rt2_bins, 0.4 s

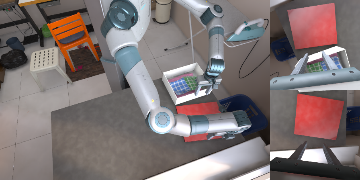R 660 -388 132, -1 3 -100, 90 44 0, 71. L 547 -130 132, 1 -2 -100, -90 -44 0, 61. Base. Camera 383 -759 1048, -24 48 -85, 94 34 -7

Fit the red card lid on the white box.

0 128 128 118 128 128 128 114 128 128 117 128 128 128 134 128 128 128
